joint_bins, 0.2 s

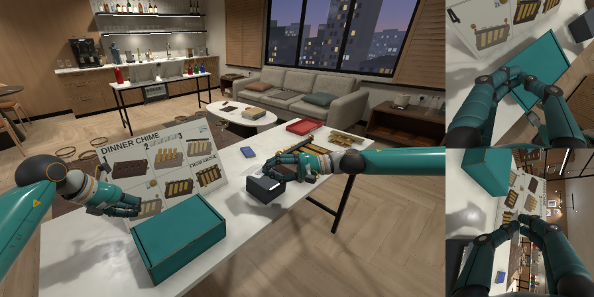R joints 28 90 -22 116 -12 11 95, 536 -251 990, 68 70 -23, 19 13 97, 0, tips 0 -9 145, 12 5 147, -12 5 147. L joints 81 51 -35 79 -93 81 -83, 631 138 968, 21 -50 -84, -56 -77 32, 0, tips 0 4 145, 12 -6 146, -12 -4 147. Torso joints 434. Base. Camera 163 134 1366, 75 -45 -49, -53 -85 -4

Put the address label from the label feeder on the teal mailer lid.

184 123 71 140 123 99 139 0 128 128 128 128 128 128 128 128 128 128 128 128 128 128 128 128 0 128 128 128 128 128 128 128 128 128 128 128 128 128
